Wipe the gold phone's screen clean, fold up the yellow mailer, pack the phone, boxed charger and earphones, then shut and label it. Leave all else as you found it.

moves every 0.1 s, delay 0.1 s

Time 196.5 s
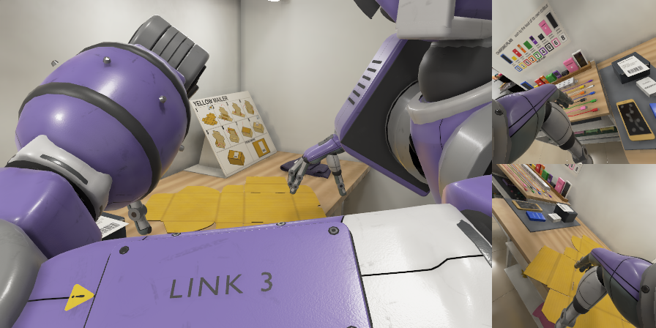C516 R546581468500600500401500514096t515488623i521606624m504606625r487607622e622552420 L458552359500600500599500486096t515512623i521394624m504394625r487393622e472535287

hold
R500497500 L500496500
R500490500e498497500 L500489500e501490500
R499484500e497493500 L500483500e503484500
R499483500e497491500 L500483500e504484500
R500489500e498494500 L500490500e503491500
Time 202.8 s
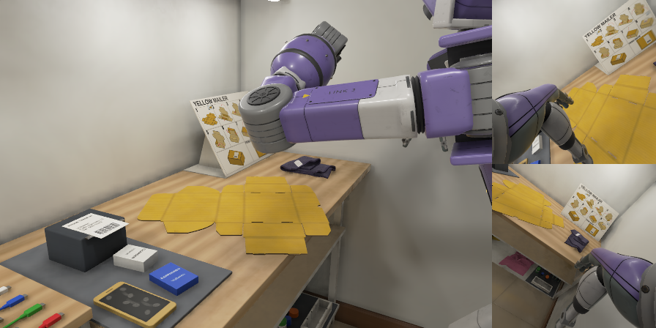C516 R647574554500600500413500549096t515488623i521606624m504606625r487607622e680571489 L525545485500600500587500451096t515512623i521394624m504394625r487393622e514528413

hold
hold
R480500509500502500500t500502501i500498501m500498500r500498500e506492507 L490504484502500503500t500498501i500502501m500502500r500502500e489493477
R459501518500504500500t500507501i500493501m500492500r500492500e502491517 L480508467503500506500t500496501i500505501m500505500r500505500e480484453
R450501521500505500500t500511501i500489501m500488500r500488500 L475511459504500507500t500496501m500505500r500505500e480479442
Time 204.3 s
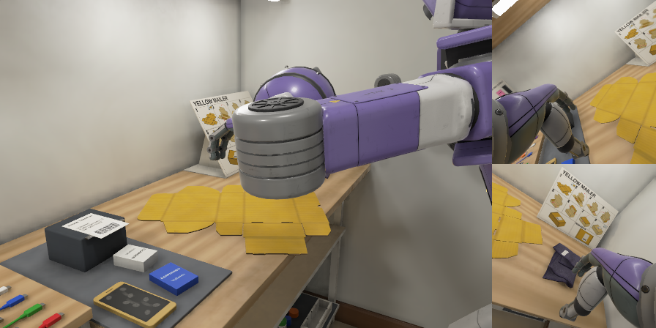C516 R591575579501600499423501564072t515504625i521591625m504592625r488593622e661559522 L497557440471594516582533454069t515496624i521412625m504410625r488410622e514525347

R452504523501506501500 L477511461504499507500t500496500i500505500m500505500r500505500
R458512524501504501500 L477511462504500506500t500496500i500505500m500505500r500505500
R463524525 L476511461504500507500t500496500i500505500m500505500r500505500
R471535525 L476511461504500507500t500496500i500505500m500505500r500505500
R481539523 L478510464504500506500t500496500i500505500m500505500r500505500
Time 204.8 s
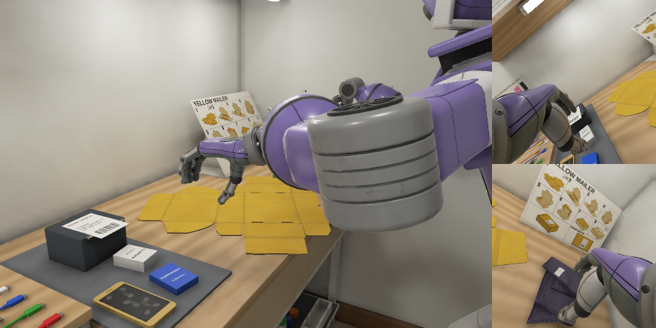C516 R567581591501600499428501570076t515502624i521592625m504592625r488593622e640555531 L484563419459588522577547457055t515489624i521420625m504418625r488418622e532521323

R490527514 L486507477503500504500t500496500i500505500m500505500r500505500
R497509504 Lt500496500i500505500m500505500r500505500
L500500500t500496500i500505500m500505500r500505500
Lt500496500i500505500m500505500r500505500
Lt500496500i500505500m500505500r500505500
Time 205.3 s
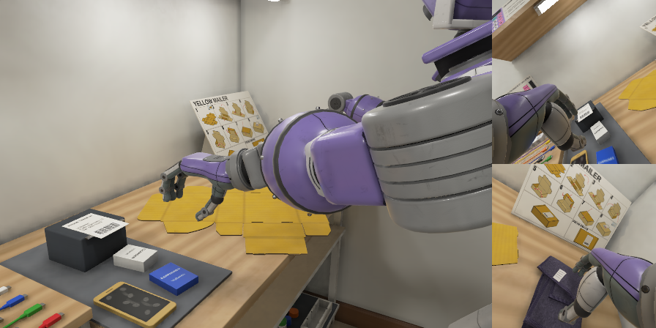C516 R562592597500600500428500570076t515501624i521592625m504592625r488593622e632557531 L478566409454585526574553459042t515484624i521428625m504426625r488426622e539518316

Lt500495500i500505500m500505500r500505500
Lt500495500i500505500m500505500r500505500
Lt500495500i500505500m500505500r500505500
Lt500495500i500505500m500505500r500505500
Lt499495500i500505500m500505500r500505500
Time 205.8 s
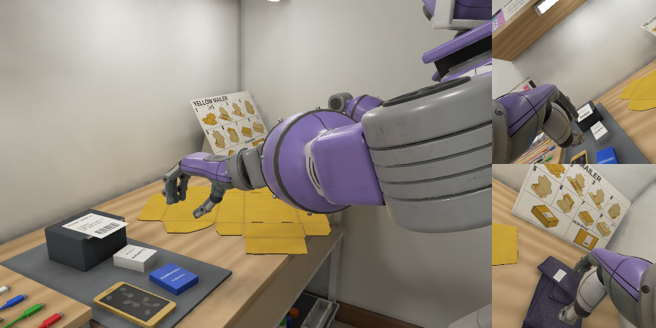C516 R562592597500600500428500570076t515501624i521592625m504592625r488593622e632557531 L478566409454585526574553459027t516477625i521436625m504434625r488434622e539518316

Lt499495500i500505500m500505500r500505500
Lt500495500i500505500m500505500r500505500
Lt500495500i500505500m500505500r500505500e500500500
Lt500495500i500505500m500505500r500505500e500500500
Lt500495500i500506500m500505500r500505500e500500500
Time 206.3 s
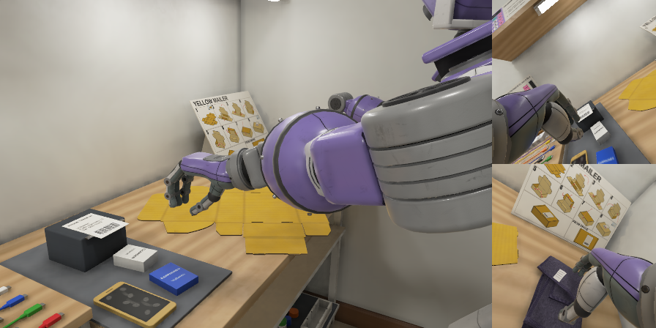C516 R562592597500600500428500570076t515501624i521592625m504592625r488593622e632557531 L478566409454585526574553459012t515469625i521443626m504442625r488442622e539518316

Lt500495500m500505500r500505500e500500500
Lt500494500m500505500r500504500e500500500
Lt500494500r500503500e500500500
Lt500494500e506516497
Lt500495498i500503499m500502499e508523497
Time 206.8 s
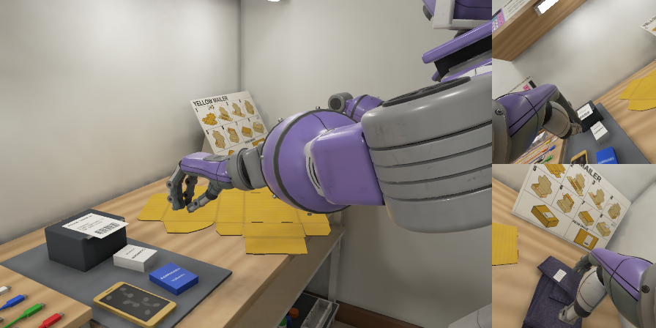C516 R562592597500600500428500570076t515501624i521592625m504592625r488593622e632557531 L478566409454585526574553459000t515462625i521449626m504449626r488448622e539518317

Lt501485494i499509496m500504498e513533495
Lt502481492i499512495m500505497e518542494
Lt502487495i499508496m500503498e525553494
Lt501497499i500503499m501500500e530559495
Lt501499499i500502499m500499500e532559499
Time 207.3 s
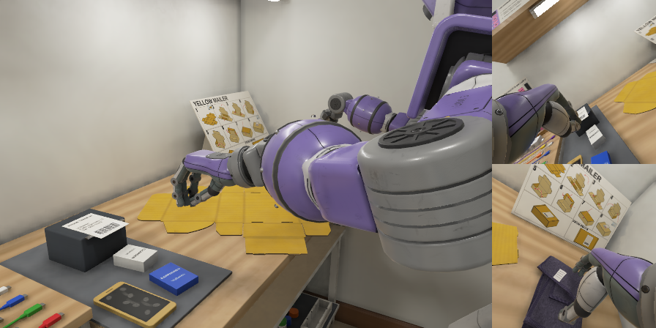C516 R562592597500600500428500570076t515501624i521592625m504592625r488593622e632557531 L479565414455585528573553456000t514457623i521449625m504451624r488449622e540528317

Le526552505
Lm500501500e518544512
Le513535513
hold
hold
